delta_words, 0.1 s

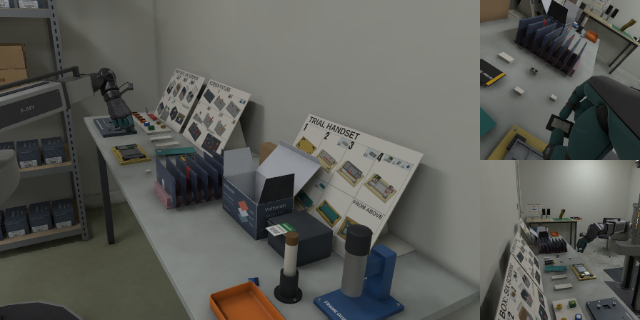R -416 420 1434, 19 98 8, 49 -2 -87, 1, tips 18 31 104, 19 62 104, 7 33 76, -8 29 69, -17 31 61. Base. Camera 1345, 1 35 94, 100 -2 0

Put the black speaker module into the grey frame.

R left 15 down 40 away 15 cw 1 tipleft 1 close 1t500501499i501497498m500500500r500500499l500500501 B500500500
